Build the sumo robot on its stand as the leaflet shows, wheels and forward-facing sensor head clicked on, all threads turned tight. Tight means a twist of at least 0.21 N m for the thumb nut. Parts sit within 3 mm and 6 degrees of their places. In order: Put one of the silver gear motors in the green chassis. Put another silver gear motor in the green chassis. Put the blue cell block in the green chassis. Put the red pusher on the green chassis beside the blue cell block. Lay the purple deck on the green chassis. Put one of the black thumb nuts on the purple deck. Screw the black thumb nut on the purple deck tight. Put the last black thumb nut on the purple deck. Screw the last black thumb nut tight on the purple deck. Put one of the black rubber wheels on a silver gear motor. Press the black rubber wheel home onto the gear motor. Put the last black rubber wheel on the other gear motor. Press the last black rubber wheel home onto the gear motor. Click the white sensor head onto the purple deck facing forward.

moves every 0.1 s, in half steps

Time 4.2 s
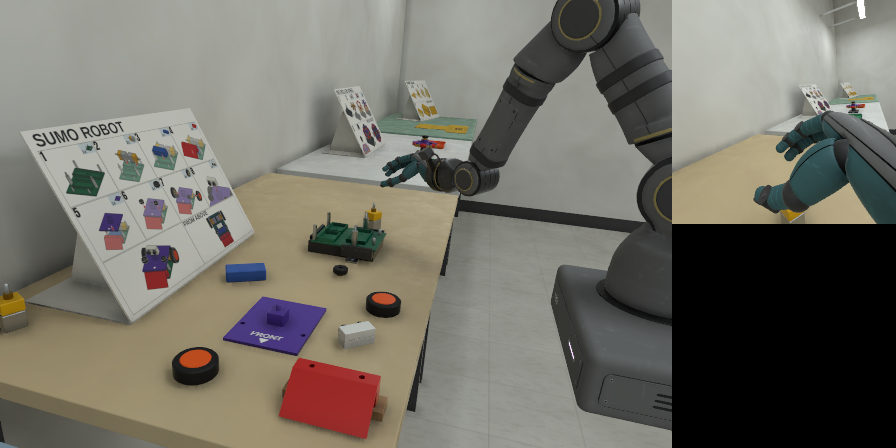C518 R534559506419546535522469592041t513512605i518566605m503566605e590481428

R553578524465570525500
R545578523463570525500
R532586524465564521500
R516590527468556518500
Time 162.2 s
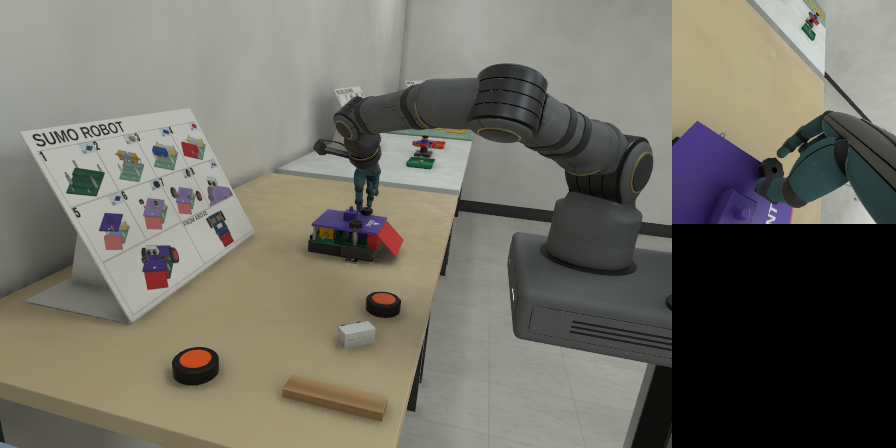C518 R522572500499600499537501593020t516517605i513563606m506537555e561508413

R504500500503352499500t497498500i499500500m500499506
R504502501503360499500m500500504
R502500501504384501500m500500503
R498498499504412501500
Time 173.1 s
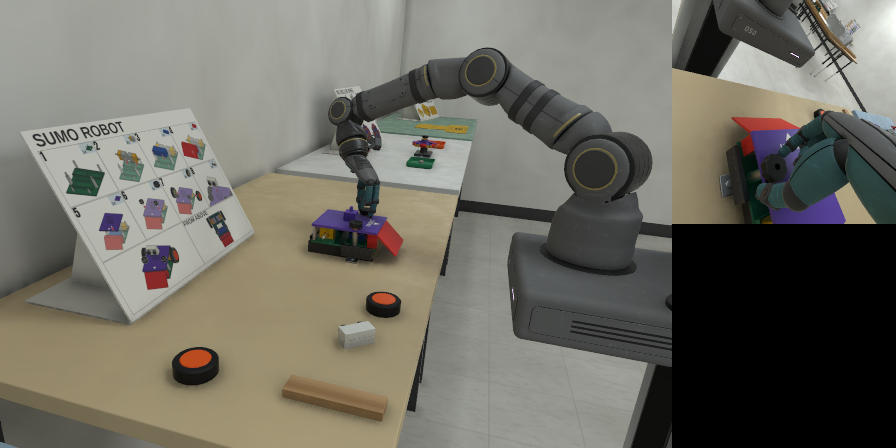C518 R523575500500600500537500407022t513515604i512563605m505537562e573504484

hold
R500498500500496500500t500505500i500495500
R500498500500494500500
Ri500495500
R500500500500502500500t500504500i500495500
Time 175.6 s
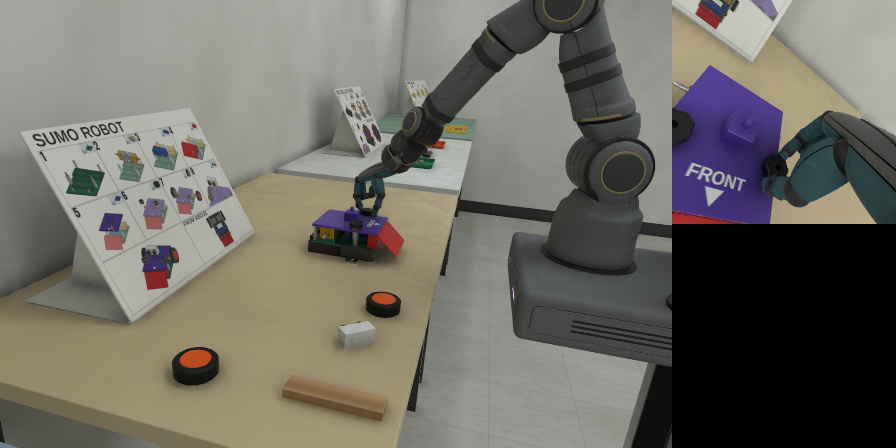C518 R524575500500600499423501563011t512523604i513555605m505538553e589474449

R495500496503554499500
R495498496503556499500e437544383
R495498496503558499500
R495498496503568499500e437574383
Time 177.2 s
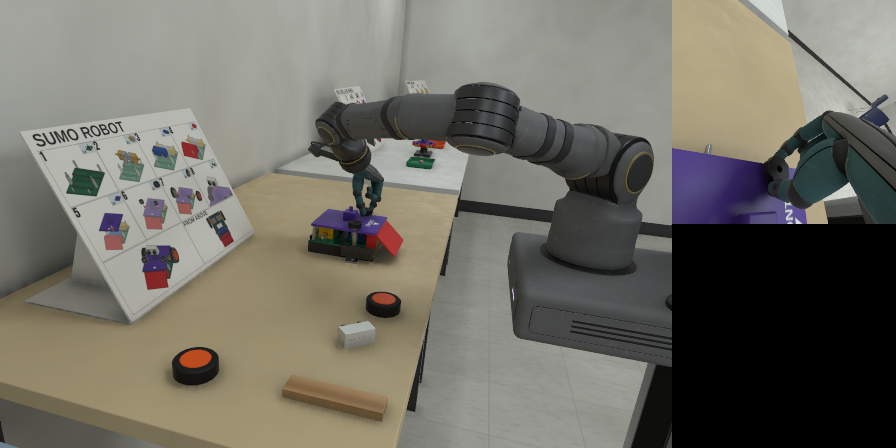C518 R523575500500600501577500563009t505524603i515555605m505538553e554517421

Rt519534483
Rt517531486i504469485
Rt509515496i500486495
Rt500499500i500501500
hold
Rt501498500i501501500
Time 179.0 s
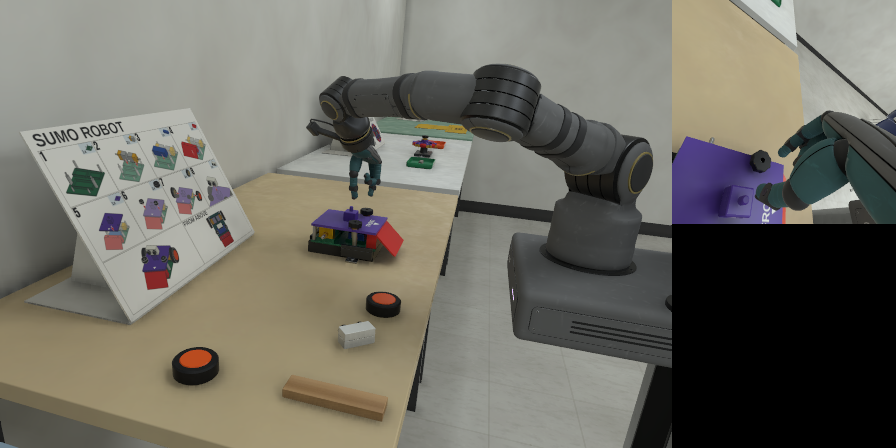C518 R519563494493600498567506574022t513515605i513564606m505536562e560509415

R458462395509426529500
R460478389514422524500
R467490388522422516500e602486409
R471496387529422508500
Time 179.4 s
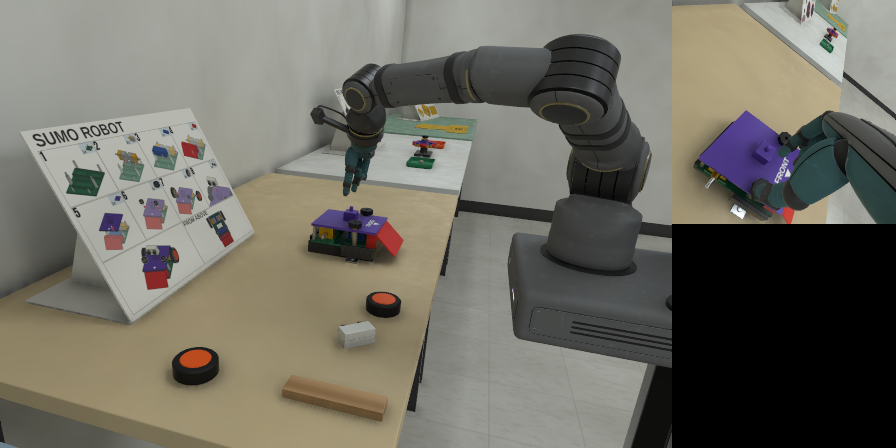C518 R512558476480598499529507595022t513515605i513564606m505536562e576502400

R478500387535424498500
R484504388540426491500
R491508390540428483500
R498512390542430477500
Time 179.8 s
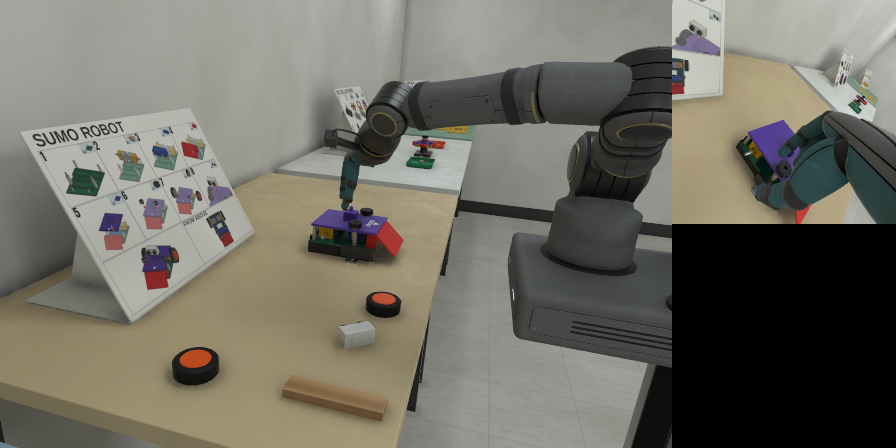C518 R510558458481598511487486598022t513515605i513564606m505536562e592505388

R504516391541434468500
R508520390542436462500
R514524392539440457500
R519526392535442451500
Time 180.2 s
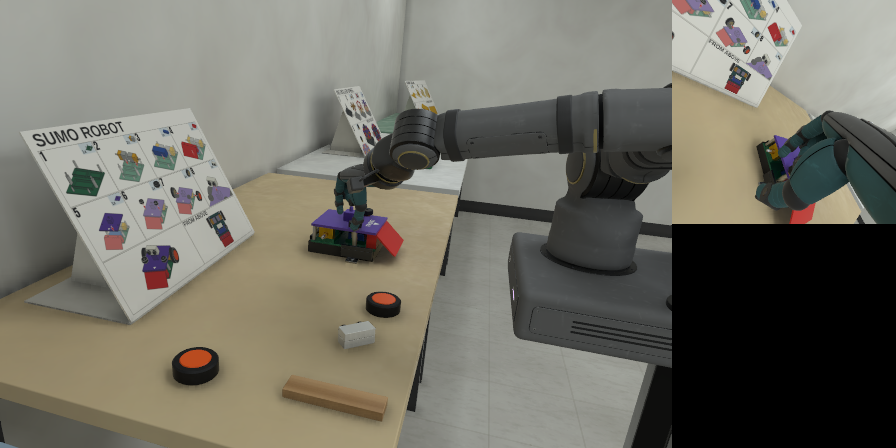C518 R511561442490596527453472584022t513515605i513564606m505536562e604510382

R524532394533446444500
R530538396531450439500
R534548402525454437500
R538560409522458435500
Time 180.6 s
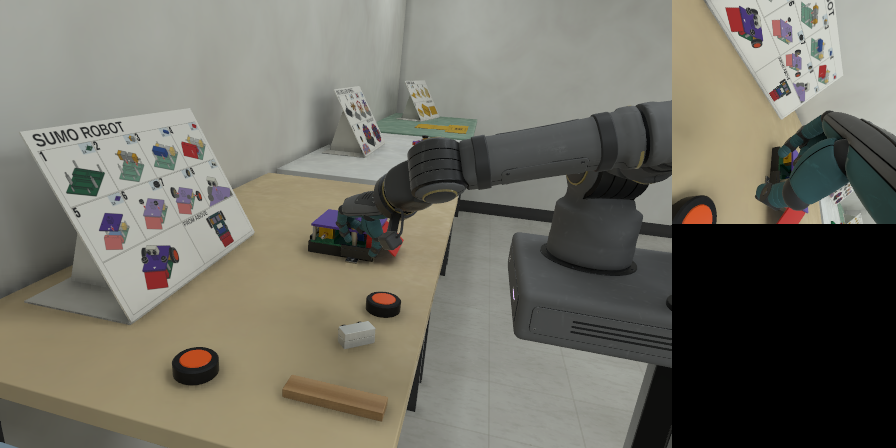C518 R516567423511588547420480556022t513515605i513564606m505536562e610510382

R533566433516466446500
R526566463510474461500
R517550487504484478500
R509530499
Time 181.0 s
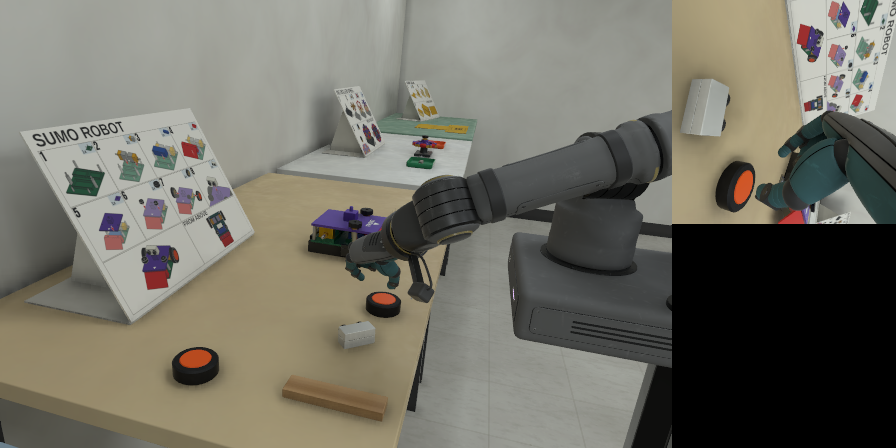C518 R522577415524579557409498541022t513515605i513564606m505536562e609511382

hold
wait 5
R499498504
hold
hold
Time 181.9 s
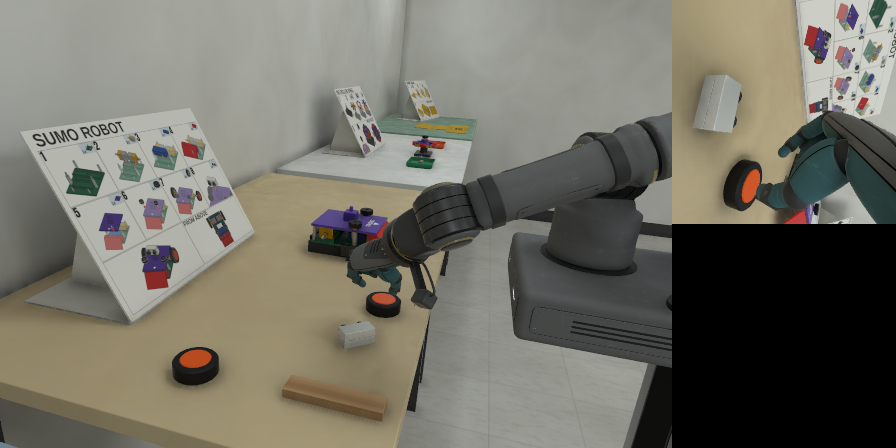C518 R522579415524579557408500540022t513515605i513564606m505536562e609511382

hold
Ri500501500
Rt500496501i501505501m500500506
Rt500488501i501514501m499506522
Rt500480500i504521500m498527538
Rt500479498i505520498m498547536
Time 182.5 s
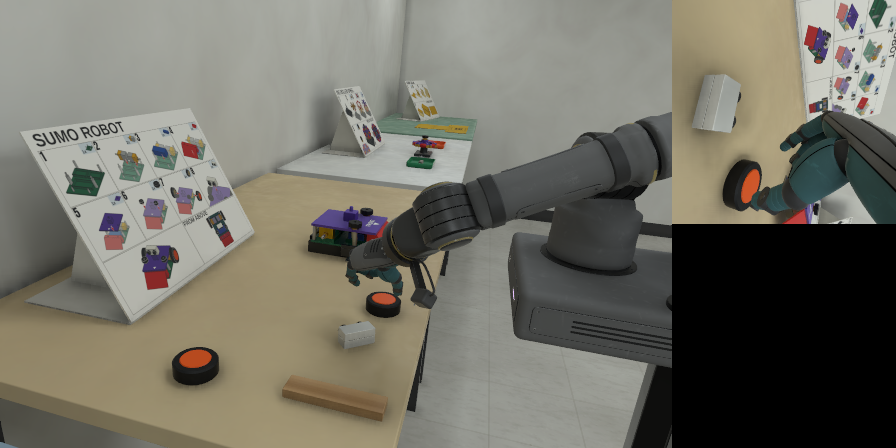C518 R522579415524579557408500540035t513508606i513573607m505538577e609511382

Rm499544520
Rm500531505
hold
hold
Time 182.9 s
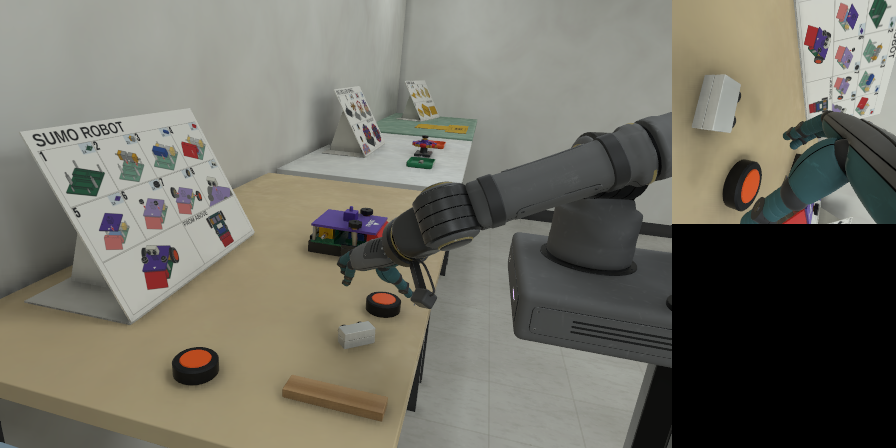C518 R522579415524579557408500540081t513490603i518588605m503588606e609511382

R506518517t500503501i500496501m500496500
R512536532t500509501i500495501m500491500
R516550542t500509501i500496500m500496500e501522492
R516554542t500506500i500500499m500496500
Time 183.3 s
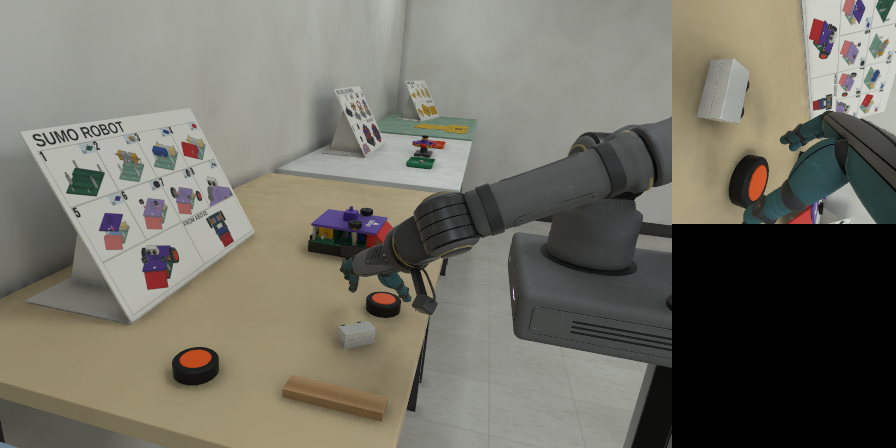C518 R524583419524579557408500540071t513497605i518580607m503582606e609512381

R514548537i500503499m500497500
R512538530
R508522520t500507501m500499500
Rt501525499i500491501m500493499
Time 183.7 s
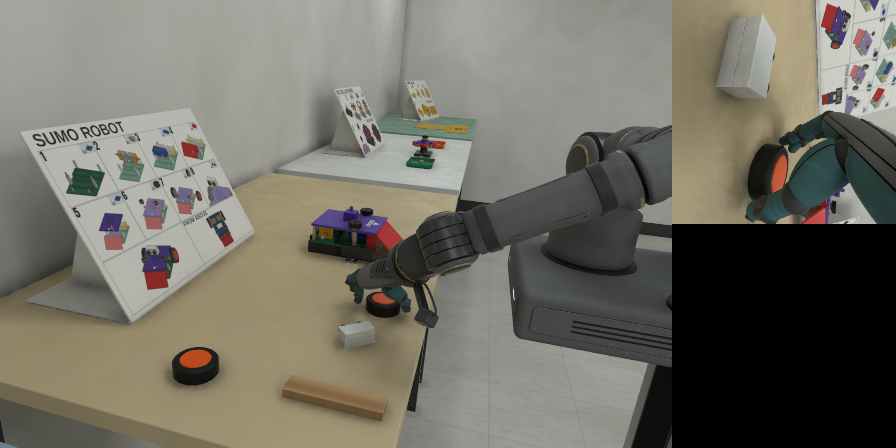C518 R526590424524579557408500540066t513500605i518579607m503580606e608515380

Rt500499500i500504498m500499500
Ri500506498m500501500
Rt500489499i500505497
R499500502
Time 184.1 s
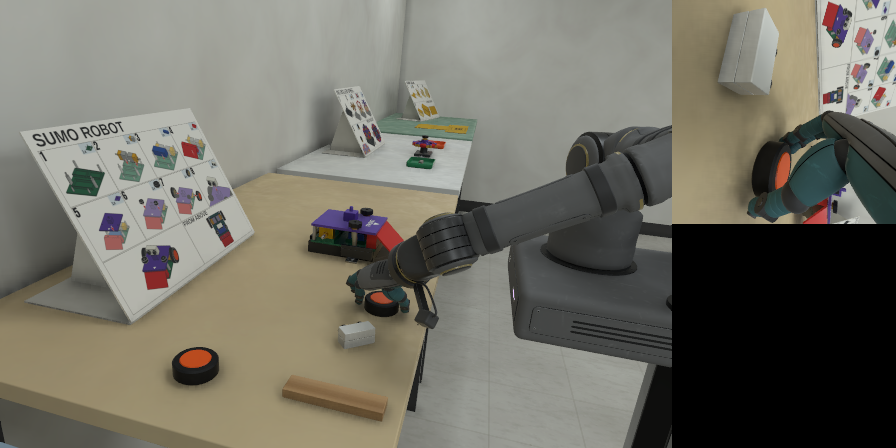C518 R526590424524579557408500540065t513501605i518579607m503579605e608515380

Rt500503500i500503498m500495500
Rt500505500i500498499m500495500
Rt500505500i500495500m500495500
Rt500505500m500495500
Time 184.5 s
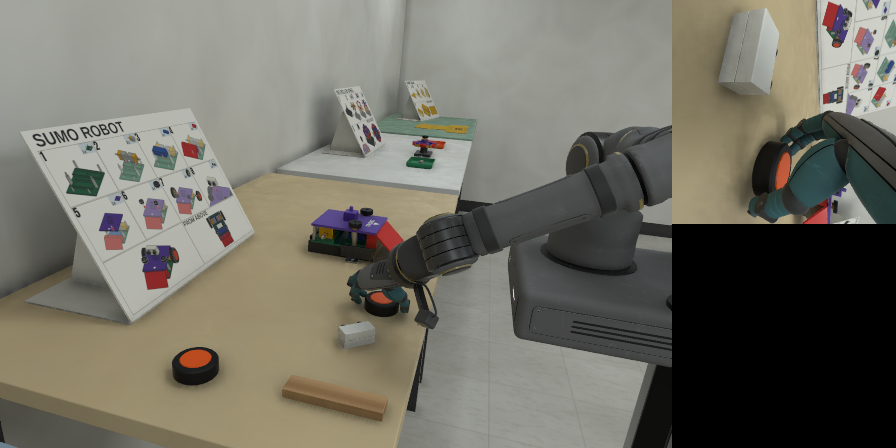C518 R526590424524579557408500540060t513504605i518578605m503574605e608515380

Rt500505500i500494500m500495500
Rt500505500i500495500m500495500
Rt500501500i500495500m500500499
Rt500499500i500495500
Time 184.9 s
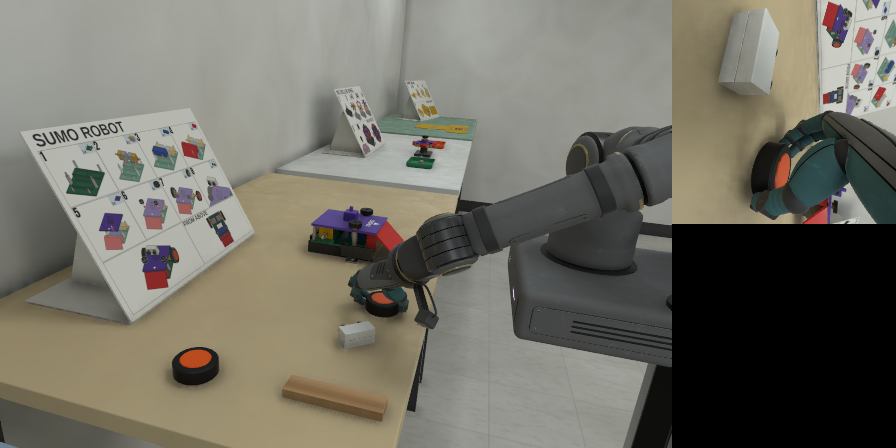C518 R526590424524579557408500540052t513506604i518572605m503571606e608515380

Rt499500500i500499500m500499500
Rt500510500i500496500m500496500
Rt501519498i500491499m500494499
Rt502524497i500486499m500492499
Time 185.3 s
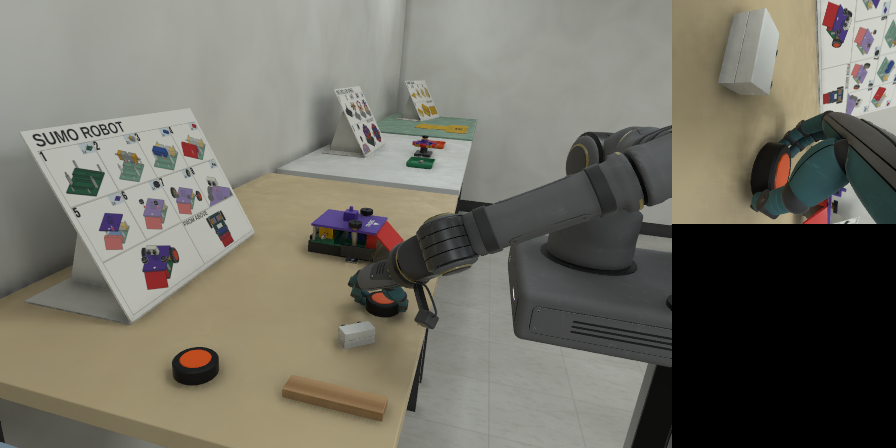C518 R526590424524579557408500540050t513508605i518570605m503571605e608515380

R499486502
R499460502t501523496i499485498m500490498
R495428513496500500500
R488398532489498502500
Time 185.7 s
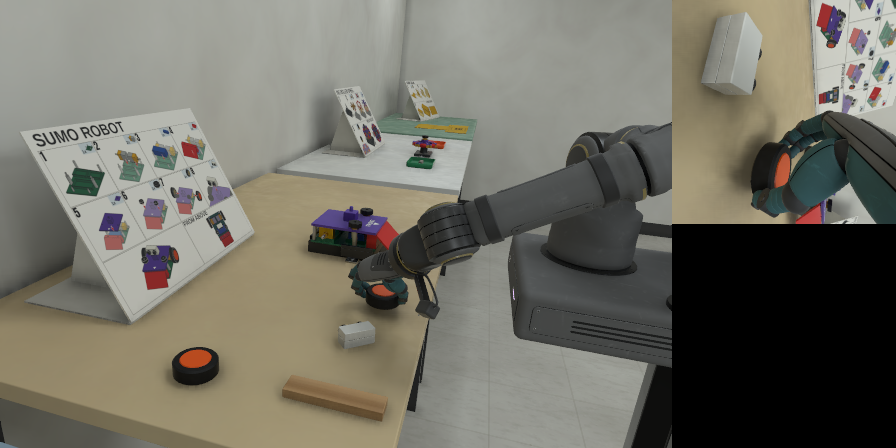C518 R526585424524579556408500540049t513508605i518569605m503570605e609512381

R478382560483498506500
R468378586478498509500
R461384607472500511500
R455394622468500512500
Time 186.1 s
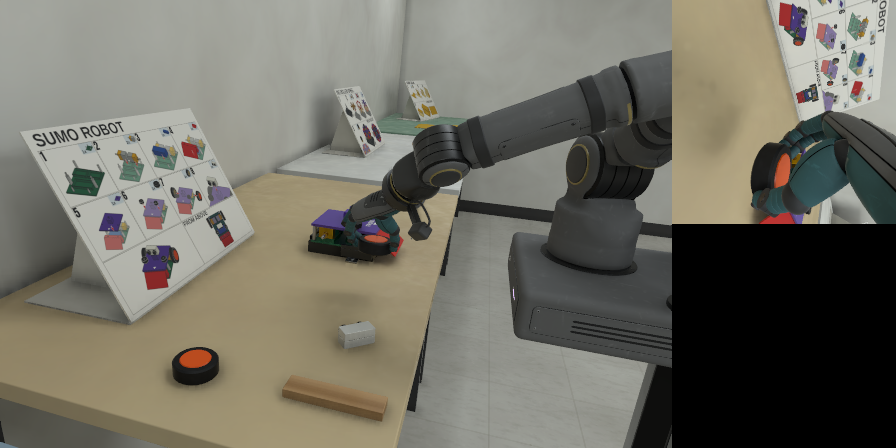C518 R521566435520586547408501538049t513508604i517569605m503570605e608495390

R456404631464498512500
R457416635460498515500
R462430633460498517500
R468444627460498517500
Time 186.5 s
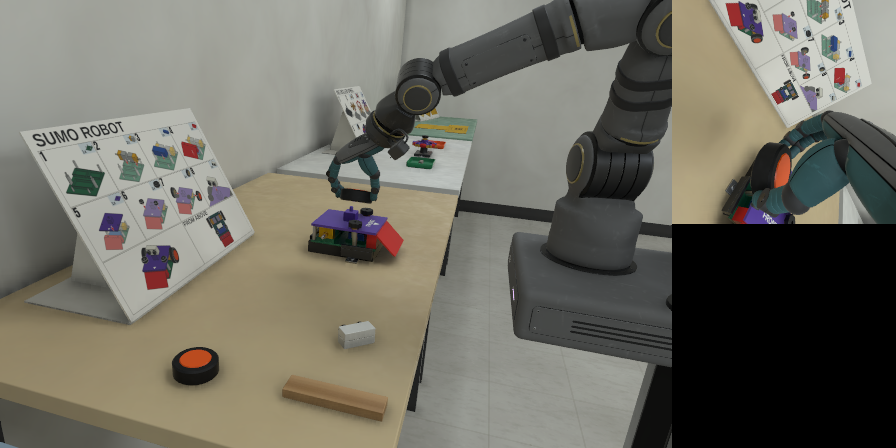C518 R513552455513596527407502537049t513508604i517569605m503570605e602478411

R476458613462498516500
R481470593467498514500
R486478574472498511500
R489484558477500511500
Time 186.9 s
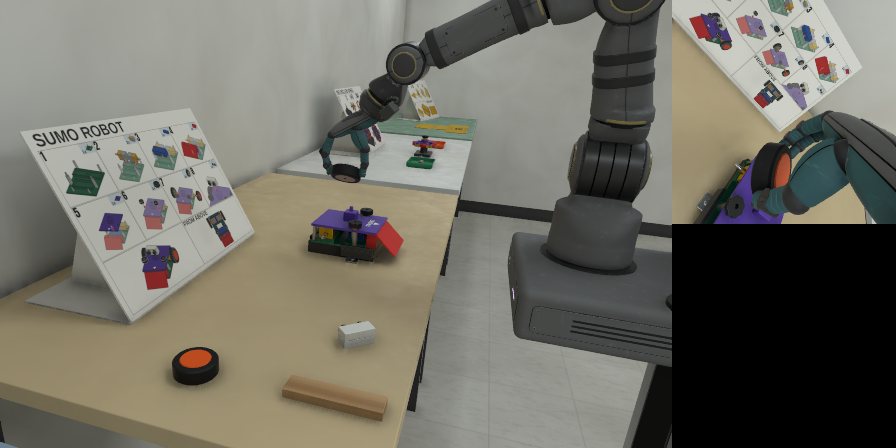C518 R510547471506600507407503536049t513508604i517569605m503570605e600471433

R491486552479500509500
R492490550479500509500
R493492553479498509500
R496496556478498509500
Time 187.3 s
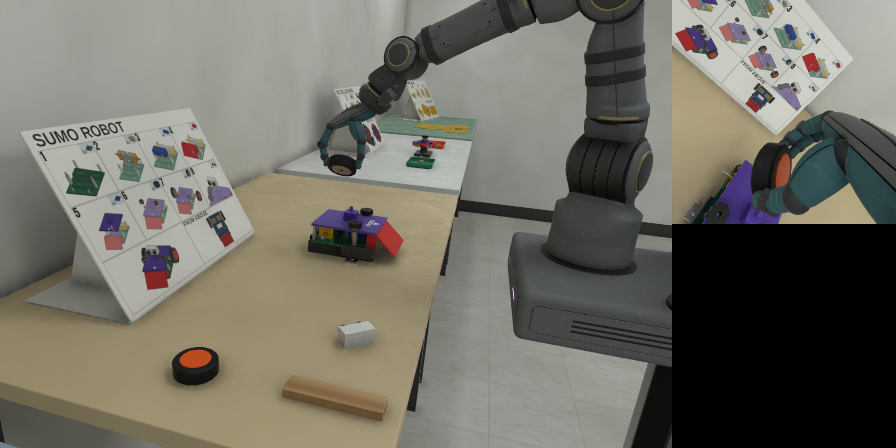C518 R508545479501600495406502535049t513508604i517569605m503570605e598471439

R496500563473498509500
R499504568471498510500
R498508576467498514500
R500512581464498517500
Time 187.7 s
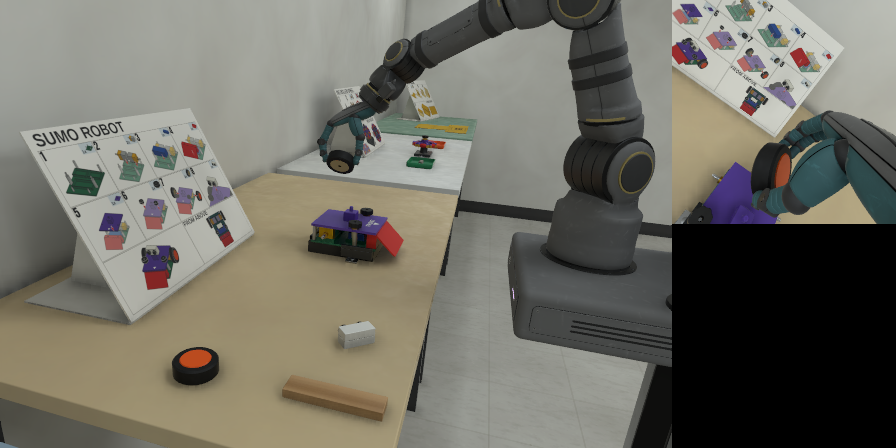C518 R508545488496598480406503534049t513508604i517569605m503570605e590473443

R504520589461498518500
R509530593457498518500
R513544598455498518500
R518560601453498519500
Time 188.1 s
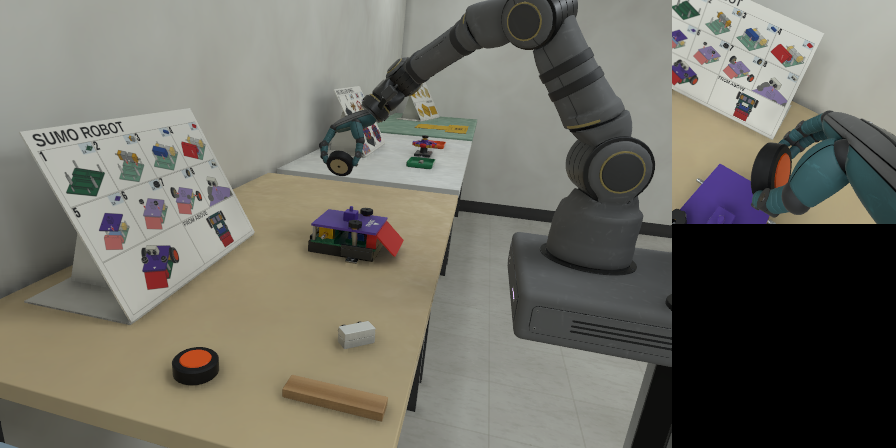C518 R508550502488590458405502532049t513508604i517569605m503570605e578481454

R525582601451498518500e442600623
R531604596450500520500e457620633
R531622578454500519500
R524628549462500516500
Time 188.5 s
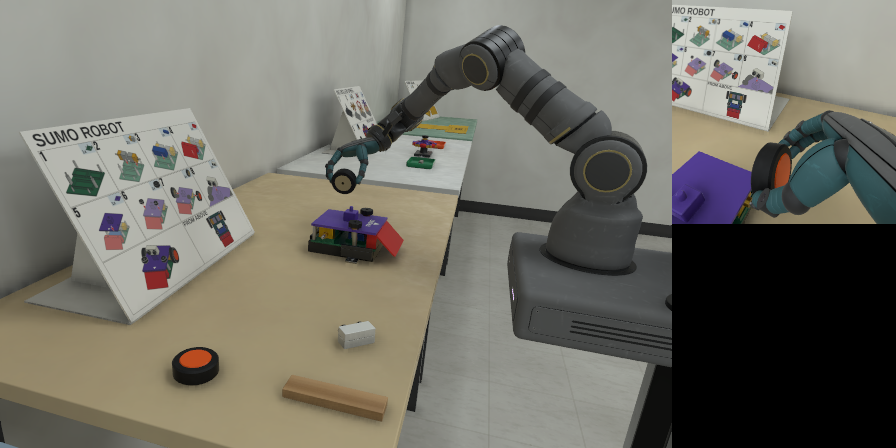C518 R512564517481573435405501530049t513508604i517569605m503570605e570498475

R515616516472500513500
R504592489480500508500
R497560480
R495532483
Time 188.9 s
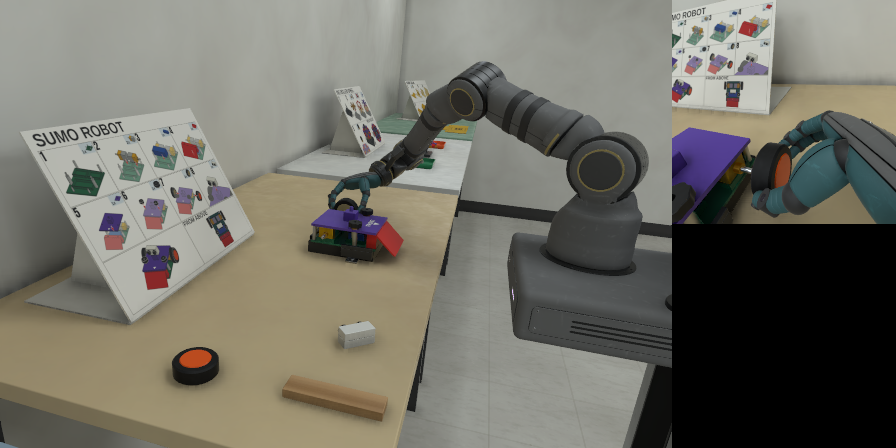C518 R513580517477562425404500529049t513508604i517569605m503570605e569511484

hold
hold
hold
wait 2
R501498498
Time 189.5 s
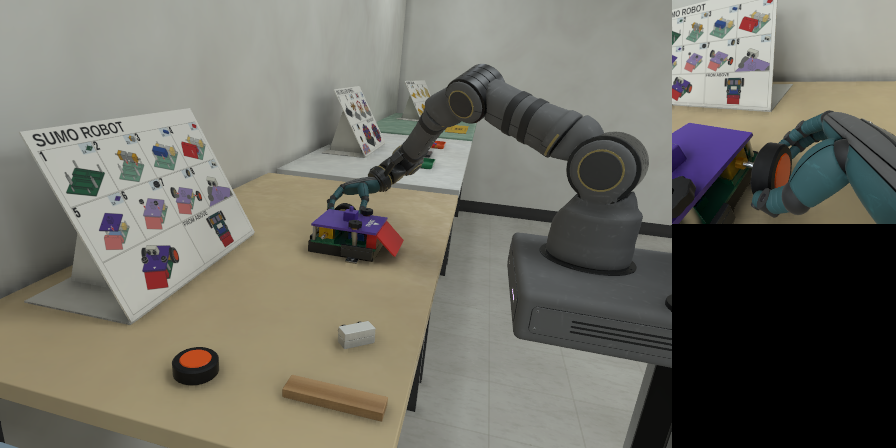C518 R513582516477562425404500530049t513508604i517569605m503570605e569511484

Rt500523496m501491499
hold
hold
R499498497495500502500
